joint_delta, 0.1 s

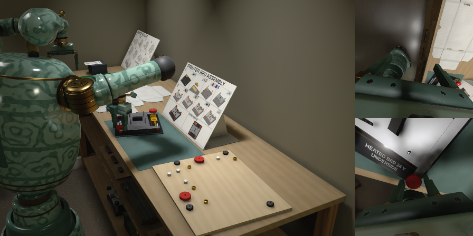R joints 114 30 -117 121 -113 78 -114, 404 -112 42, 0 0 -100, 0 -100 0, 49. L joints 142 55 -118 108 149 -109 135, 463 286 239, 0 0 -100, 78 -62 0, 110. Torso joints 259. Base. Camera -659 -1074 720, 78 48 -41, 53 -85 1

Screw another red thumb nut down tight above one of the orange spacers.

R520491478500521475284460 B500500500
